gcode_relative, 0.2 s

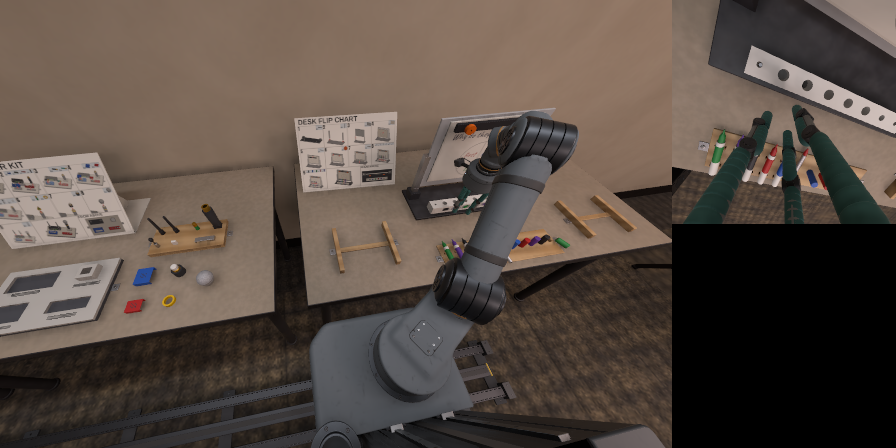R 496 -408 87, 8 -9 -99, 90 -41 11, 37. Base. Camera 14 156 734, 60 -11 -79, -17 -98 0

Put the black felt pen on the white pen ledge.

G91 G1 X-18.0 Y2.1 Z-2.7 A0.8 B0.2 C-7.5 S37.3
